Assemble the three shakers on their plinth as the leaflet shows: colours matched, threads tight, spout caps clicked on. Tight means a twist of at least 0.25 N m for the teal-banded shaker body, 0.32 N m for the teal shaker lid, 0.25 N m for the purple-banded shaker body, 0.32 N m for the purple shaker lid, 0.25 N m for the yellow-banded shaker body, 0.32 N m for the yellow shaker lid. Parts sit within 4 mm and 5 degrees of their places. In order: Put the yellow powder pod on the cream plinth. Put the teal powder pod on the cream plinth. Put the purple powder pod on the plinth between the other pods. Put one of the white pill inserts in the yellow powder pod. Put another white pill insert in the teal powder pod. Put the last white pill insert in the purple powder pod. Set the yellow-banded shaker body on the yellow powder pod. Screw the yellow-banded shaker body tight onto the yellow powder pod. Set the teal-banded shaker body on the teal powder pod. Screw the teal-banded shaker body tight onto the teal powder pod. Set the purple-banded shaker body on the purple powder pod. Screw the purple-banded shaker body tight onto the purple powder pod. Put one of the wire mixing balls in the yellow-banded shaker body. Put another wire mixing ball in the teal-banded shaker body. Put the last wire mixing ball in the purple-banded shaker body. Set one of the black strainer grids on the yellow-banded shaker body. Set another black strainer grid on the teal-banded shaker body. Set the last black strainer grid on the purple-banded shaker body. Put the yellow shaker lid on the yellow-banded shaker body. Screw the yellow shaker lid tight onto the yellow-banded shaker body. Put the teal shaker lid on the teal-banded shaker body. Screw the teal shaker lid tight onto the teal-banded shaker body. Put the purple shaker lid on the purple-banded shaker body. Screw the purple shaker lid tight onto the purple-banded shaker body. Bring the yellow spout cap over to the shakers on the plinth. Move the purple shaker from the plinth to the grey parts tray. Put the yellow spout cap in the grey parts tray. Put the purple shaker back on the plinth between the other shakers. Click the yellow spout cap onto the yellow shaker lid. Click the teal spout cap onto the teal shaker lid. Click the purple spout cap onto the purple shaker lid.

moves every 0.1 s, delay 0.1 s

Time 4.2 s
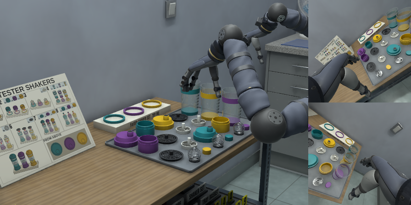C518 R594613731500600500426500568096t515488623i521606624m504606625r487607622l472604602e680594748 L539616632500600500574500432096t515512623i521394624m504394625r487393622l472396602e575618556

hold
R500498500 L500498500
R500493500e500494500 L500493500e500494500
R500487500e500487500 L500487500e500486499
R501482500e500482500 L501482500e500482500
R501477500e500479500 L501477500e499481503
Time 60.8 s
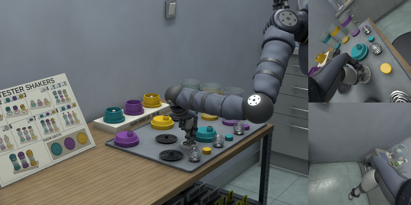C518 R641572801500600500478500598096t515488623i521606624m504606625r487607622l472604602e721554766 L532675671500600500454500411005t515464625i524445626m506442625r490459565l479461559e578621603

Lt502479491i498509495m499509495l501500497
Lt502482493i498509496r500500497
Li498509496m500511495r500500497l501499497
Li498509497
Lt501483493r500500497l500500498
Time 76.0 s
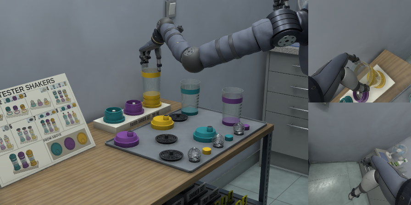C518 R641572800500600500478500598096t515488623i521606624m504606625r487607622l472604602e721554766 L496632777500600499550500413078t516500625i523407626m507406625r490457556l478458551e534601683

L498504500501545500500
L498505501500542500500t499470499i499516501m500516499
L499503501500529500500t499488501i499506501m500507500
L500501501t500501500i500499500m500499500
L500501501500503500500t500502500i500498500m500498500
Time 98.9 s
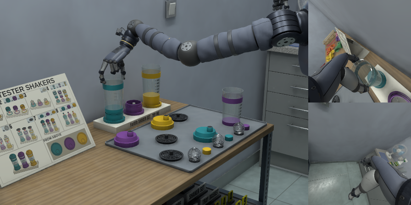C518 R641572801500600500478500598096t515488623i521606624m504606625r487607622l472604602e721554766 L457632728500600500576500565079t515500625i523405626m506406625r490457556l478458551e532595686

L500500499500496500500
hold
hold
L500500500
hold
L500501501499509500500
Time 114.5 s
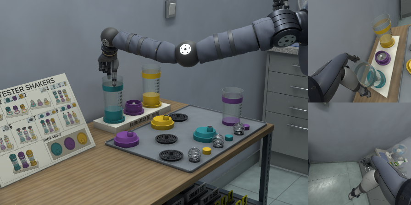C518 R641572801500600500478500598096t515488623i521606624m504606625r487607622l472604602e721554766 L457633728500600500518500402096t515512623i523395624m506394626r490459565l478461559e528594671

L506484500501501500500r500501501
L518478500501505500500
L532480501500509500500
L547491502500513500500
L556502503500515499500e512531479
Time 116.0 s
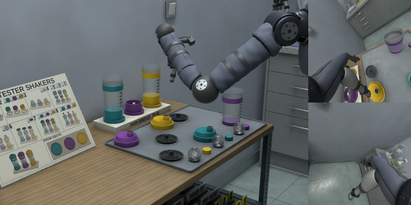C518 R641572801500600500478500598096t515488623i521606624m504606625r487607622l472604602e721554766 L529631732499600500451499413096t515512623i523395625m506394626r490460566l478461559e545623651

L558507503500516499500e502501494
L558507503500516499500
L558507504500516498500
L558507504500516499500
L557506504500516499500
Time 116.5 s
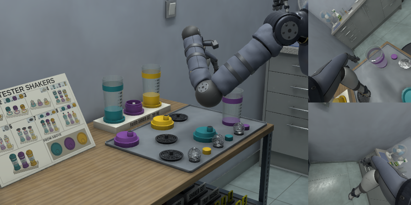C518 R641572801500600500478500598096t515488623i521606624m504606625r487607622l472604602e721554766 L564635734499600500425499433096t515512623i523395625m506394626r490460566l478461559e546625652

L549505503500514499500
L535504502501509499500
L521502501501505499500
L509501501
hold
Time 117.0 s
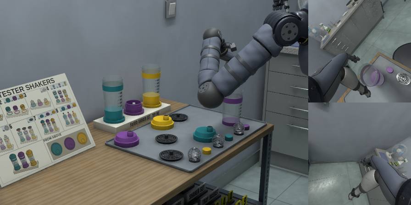C518 R641572801500600500478500598096t515488623i521606624m504606625r487607622l472604602e721554766 L580637735500600500416500446096t515512623i523395625m506394626r490460566l478461559e548628657

hold
hold
L500508499e505505497
L500517498
L500520498
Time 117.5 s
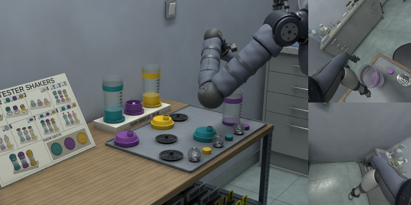C518 R641572801500600500478500598096t515488623i521606624m504606625r487607622l472604602e721554766 L580640735500600500416500446096t515512623i523395625m506394626r490460566l478461559e550630655

L499518500
L500514500
L500509500t500496501i500504501m500504499
L500506500t500489501i500512501m500512499
L500504500i500511500
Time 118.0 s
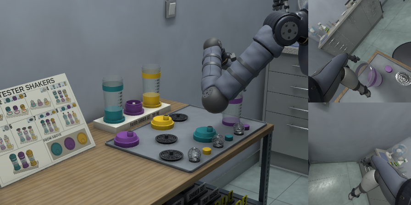C518 R641572801500600500478500598096t515488623i521606624m504606625r487607622l472604602e721554766 L580647734500600500416500446096t515509624i523399626m506397625r490460566l478461559e552631653

Lt500495500i500497499m500505500
L500501500i500495499
Lt501486502i500505501m500507500r500500499l500500499
Lt501471501i499516502m500514500r500500497l501500497
Lt502462498i499519502m500519499
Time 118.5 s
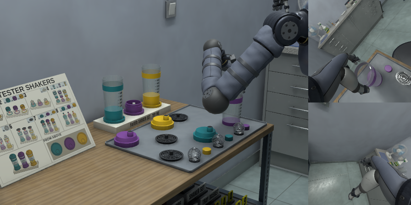C518 R641572801500600500478500598096t515488623i521606624m504606625r487607622l472604602e721554766 L580648734500600500416500446080t515500625i523404626m506405625r490460565l478461558e552631652

Lm500519498r500500497l501499497
L501499500t501463497i499517501m500520498r500500497l501499498
L500494499499500500500l500500498
L496486498499499499500r500500497l500500498
L485479491500493499500l500500498
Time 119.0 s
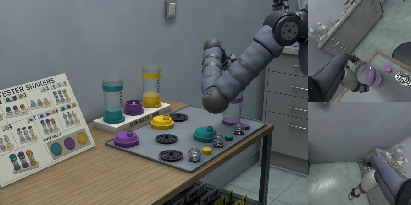C518 R641572801500600500478500598096t515488623i521606624m504606625r487607622l472604602e721554766 L580646734500600499416500446078t515499625i524405626m506406625r490460561l479460555e551630653

L473475482500486500500e496493479
L461477475500480500500r500499498l500499498e501494470
L452481473500476500500e505496468
L448484475499473501500e508498472
L446486478499472501500r500499498l500499499e507499479
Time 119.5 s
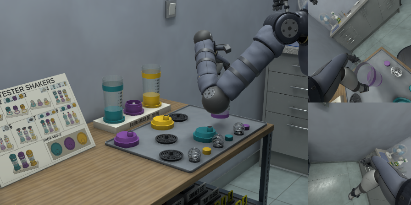C518 R641572800500600500478500598096t515488623i521606624m504606625r487607622l472604602e721554766 L558634722501600500443501418078t515499625i524405626m506406625r490459558l478459552e552628639

L446488483499471501500e504499486
L447489489499471500500
L448489494499471500500r499498499
L448489499499471501500
L449488505499471501500
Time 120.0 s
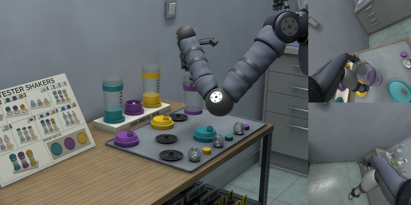C518 R641572801500600500478500598096t515488623i521606624m504606625r487607622l472604602e721554766 L532628716501600500488500401078t515499625i524405626m506406625r490457556l478458551e551626636

L451488510500470501500
L452489515500470501500
L453489520500471501500
L454489526500471501500
L454489532500471501500
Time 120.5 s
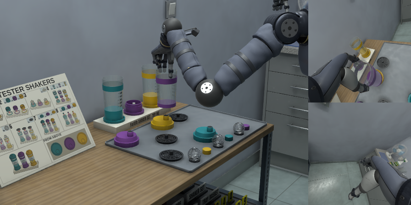C518 R641572801500600500478500598096t515488623i521606624m504606625r487607622l472604602e721554766 L506622724502600500542499409078t515499625i524405626m506406625r489457556l478458551e541617644

L456489538500471501500
L458489541500471501500e478469540
L462490540500474502500e485474546
L466491539500477502500e492480550
L473492534500481502500
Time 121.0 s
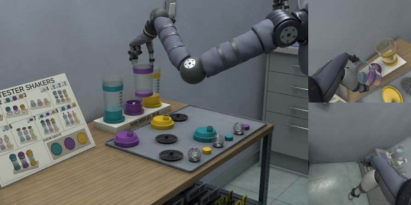C518 R641572801500600500478500598096t515488623i521606624m504606625r487607622l472604602e721553766 L484617744502600499581498441078t515499625i524405626m506406625r489457556l478458551e531603667

L481494526500486502500
L490496515501492501500
L497498506501497501500
hold
L500499500
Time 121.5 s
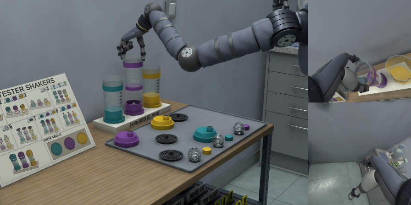C518 R641572801500600500478500598096t515488623i521606624m504606625r487607622l472604602e721554766 L477615753501600500590499456078t515499625i524405626m506406625r489457556l478458551e532600678

hold
L497504500500500500500
L494512498500500498500t503463497i498517501
L491519497501500496500
L488523497501500494500
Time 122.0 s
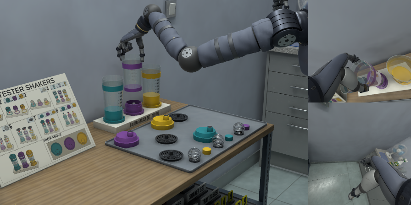C518 R641572801500600500478500598096t515488623i521606624m504606625r487607622l472604602e721554766 L475618753503600500590497456078t515499625i523405626m506406625r489457556l478458551e532601678

L489524498501500494500
L492521499501500496500
L497516500501500498500
L500509500
L502504499499495500500
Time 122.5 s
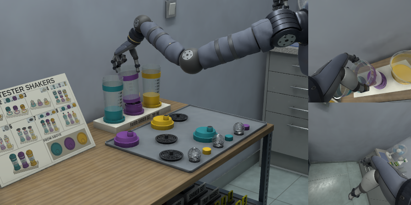C518 R641572801500600500478500598096t515488623i521606624m504606625r487607622l472604602e721554766 L471630753511599502589491456078t516499625i523405626m506406625r489457556l478458551e533603679

L504501500498487500500t501463497
L505500501498481500500
L504501501498478500500
L506501501498478502500
L508501501497477505500
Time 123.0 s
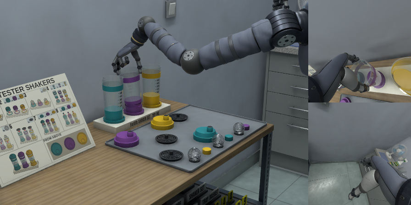C518 R641572801500600500478500598096t515488623i521606624m504606625r487607622l472604602e721554766 L472631753510599502598490485078t516499625i523405626m506406625r489457556l478458551e535604684

L510501501497477506500
L510501501498477507500
L507501501498477505500t500463497i499517501m501520498
L502501500499478502500
L499501500500484501500
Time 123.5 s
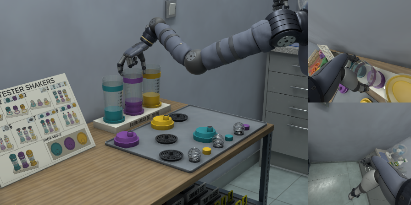C518 R641572801500600500478500598096t515488623i521606624m504606625r487607622l472604602e721554766 L476632753500600500595500532078t515499625i524405626m506406625r489457556l478458551e539605693

hold
hold
hold
hold
Lt503463497
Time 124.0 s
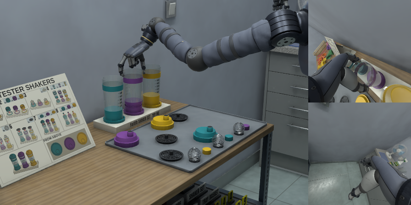C518 R641572801500600500478500598096t515488623i521606624m504606625r487607622l472604602e721554766 L476632753499600500593500538078t514499625i524405626m507406625r489457556l478458551e540604695

L500501500500504500500
L500502499500518500500
L500504498499533500500
L500504498499544500500e486506455
L499504499500549499500e486500453
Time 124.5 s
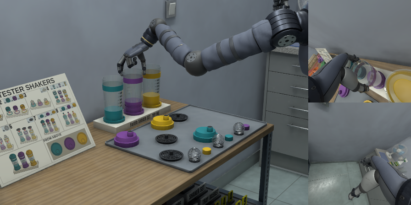C518 R641572801500600500478500598096t515488623i521606624m504606625r487607622l472604602e721554766 L476632753499600499600501495078t515499625i524405626m506406625r489457556l478458551e536607682

L499504500500550499500e488496459
L500504500500550500500
L500504500500550500500
L500504500500548499500
L500504500500547499500
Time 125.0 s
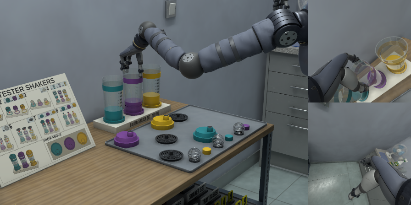C518 R641572800500600500478500598096t515488623i521606624m504606625r487607622l472604602e721554766 L476632752499600499557500418078t515499625i524405626m506406625r489457556l478458551e531603668

L499504500500546499500
L499504500499544499500
L500504500499542499500t501467498i498515501m500518499
L501502500500530499500t500485501i499507501m500508500
L501500500500513500500t500501500i500499500m500499500
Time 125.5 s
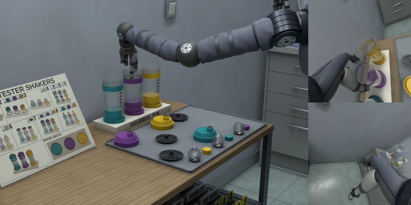C518 R641572801500600500478500598096t515488623i521606624m504606625r487607622l472604602e721554766 L476632753500600500486500401079t516499625i523405626m506406625r489457556l478458551e531594682

L501499500t500502500i500498500m500498500
Lt500502500i500497500m500497500
Lt499503500m500496500
L500498500t499509499i500494499m500490500r500501502l500501501
L500497500500488500500i500494499r500502506l500500503
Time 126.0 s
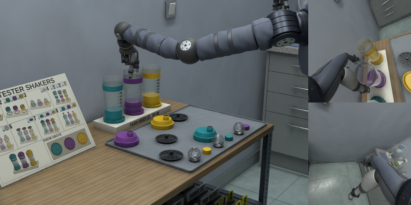C518 R641572801500600500478500598096t515488623i521606624m504606625r487607622l472604602e721554766 L476632752499600500483500401091t515506625i524400626m506399626r489457556l478458551e531593682

L500496500500472500500t500506499i500495499r500501504l500501504
L501497499500461500500t500503499r501503504l501502506e501521468
L501498500501455500500r501502504
L501499500501452500500
L500499501501451500500r500500502l500500502e504511496
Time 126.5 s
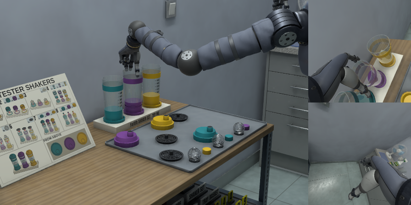C518 R641572800500600500478500598096t515488623i521606624m504606625r487607622l472604602e721554766 L476631752499600499552500415096t515512623i524395624m506394625r491461563l478461558e531602668

L500500502501450500500r500500502
L500500501500450500500
L500500500500450500500r500499501l501500501
L501501500500450500500r500499501
L501502501500452500500
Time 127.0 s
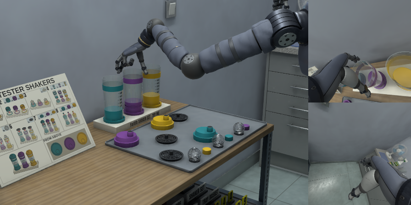C518 R641572801500600500478500598096t515488623i521606624m504606625r487607622l472604602e721554766 L476631752499600501600501492096t515512623i524395624m506394625r491460566l479461560e536607681

L501503501499455499500t500496502i500501501m500501500
L501503501499467499500t500487502i500509501m500509500
L502502501499485500500t500487501i500513501m500512500
L501501499t500496500i500506500m500511500
Lt500503500i500499500m500505500
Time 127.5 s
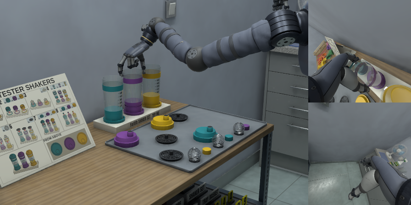C518 R641572801500600500478500598096t515488623i521606624m504606625r487607622l472604602e721554766 L476632753499600500592501538083t515502624i524404625m506404625r491460566l479461560e540604695

Lt500492501i500503501l500500499
Lt500474501i499511501m500507500r499500497l500500498
Lt501461498i499519501m500514499l500500497
Lt502461496i499520500m500518498r500500497
L500501500500504500500r500500497l501500497
